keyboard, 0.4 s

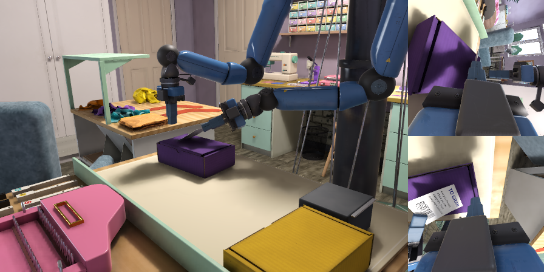R -122 279 1128, 0 100 0, -72 0 69, 0. L -4 282 1035, -92 36 -13, -38 -84 40, 0. Base. Camera 423, -1 29 96, 100 3 0

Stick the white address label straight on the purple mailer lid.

R> d35 f19 s35 q1 L> d9 f24 s9 x1
